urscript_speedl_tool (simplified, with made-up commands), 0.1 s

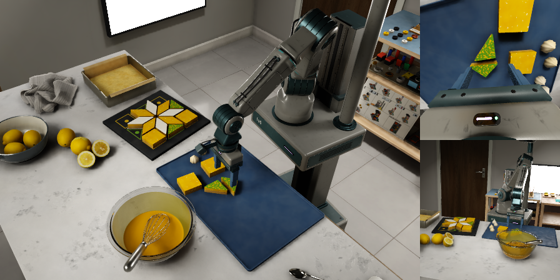R 55 945 888, 0 100 1, -52 -1 85, 81. Base. Camera 1004, 0 67 74, 100 -1 0

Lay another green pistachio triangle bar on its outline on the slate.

speedl(in_tool([0.009, -0.045, 0.007, 0.00, 0.00, -0.07]), a=5)
rq_move(66)
set_base([0.000, 0.000, 0.00])
